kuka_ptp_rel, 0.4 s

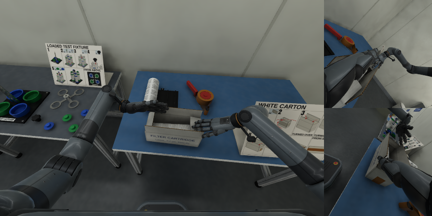R joints 0 54 -18 111 78 -66 -52, 448 -261 885, -2 -3 -100, 28 96 -3, 29, tips 59 103 74, 33 143 96, 6 154 100, -22 144 97. L joints 25 19 -11 72 108 -98 4, 469 51 1003, -82 -57 -5, -57 82 7, 28, tips 58 -103 74, 33 -143 96, 6 -153 102, -22 -145 97. Torso joints 769. Base. Head 0 52. Camera 125 0 1517, 62 0 -78, 0 -100 0

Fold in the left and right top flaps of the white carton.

R: PTP_REL {A1 -0.08, A2 -0.01, A3 -0.02, A4 0.00, A5 -0.03, A6 0.05, A7 -0.05}
R: GRIP(26.0)
R: SET_thumb({thumb_x -1.0, thumb_y 0.2, thumb_z 0.0})
R: SET_middle({middle_x 0.0, middle_y -0.3, middle_z 1.3})
L: PTP_REL {A1 1.07, A2 -6.27, A3 -7.65, A4 0.59, A5 -2.20, A6 9.92, A7 0.24}
L: GRIP(28.2)
L: SET_ring({ring_x 0.0, ring_y 2.9, ring_z 2.1})
